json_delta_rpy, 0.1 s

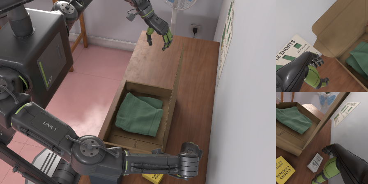R 609 -95 74, -1 5 -100, 10 99 5, 95, tips 15 -9 124, 21 102 125, 4 102 125, -13 102 122, -28 100 105. L 406 339 252, 0 1 -100, -98 18 1, 49, tips 15 -15 124, 21 -79 125, 4 -79 125, -13 -79 121, -28 -81 109. Base. Camera 582 -659 1041, -17 66 -73, 97 26 0

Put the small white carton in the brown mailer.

{"right": {"position": {"x": 0.2, "y": 4.8, "z": -4.1}}}
